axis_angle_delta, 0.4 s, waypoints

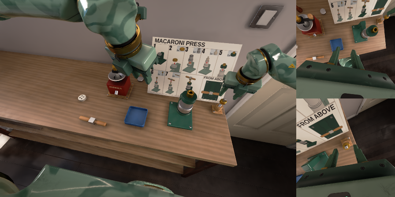R 546 -275 968, 18 -5 -98, -19 -98 1, 48. L 400 84 1141, 32 -15 -93, -41 -91 0, 35. Base. Camera 135 14 1382, 61 12 -78, 19 -98 0

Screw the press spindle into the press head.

right position: 0.2 -0.1 -4.5; rotation: 0.19 0.98 -0.02 10.3
left position: 0.0 0.0 0.0
base: 0.0 0.0 0.0
